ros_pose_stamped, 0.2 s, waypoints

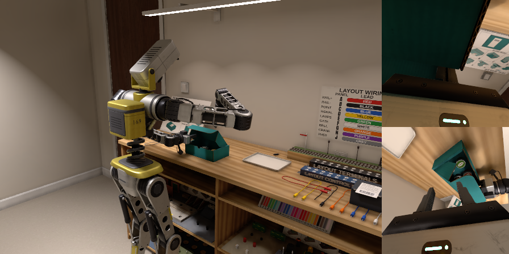R 447 -165 226, 33 30 -89, -88 43 -19, 53. L 471 67 103, 100 -2 -6, 2 100 2, 2. Base. Camera -823 -1177 647, 69 68 -26, 70 -71 -1
right_pose: {position: {x: 0.4469, y: -0.1652, z: 0.2258}, orientation: {x: -0.534, y: 0.814, z: 0.035, w: 0.227}}
right_gripper: {position: 0.0534}
left_pose: {position: {x: 0.4711, y: 0.0674, z: 0.1035}, orientation: {x: 0.015, y: 0.727, z: 0.003, w: 0.686}}
left_gripper: {position: 0.0024}
base: {forward: 0.0000, left: 0.0000, turn_left: 0.000}

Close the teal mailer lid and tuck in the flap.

right_pose: {position: {x: 0.4454, y: -0.1440, z: 0.2308}, orientation: {x: -0.583, y: 0.795, z: 0.038, w: 0.162}}
right_gripper: {position: 0.0594}
left_pose: {position: {x: 0.4713, y: 0.0672, z: 0.1028}, orientation: {x: 0.015, y: 0.729, z: 0.003, w: 0.685}}
left_gripper: {position: 0.0000}
base: {forward: 0.0000, left: 0.0001, turn_left: 0.000}
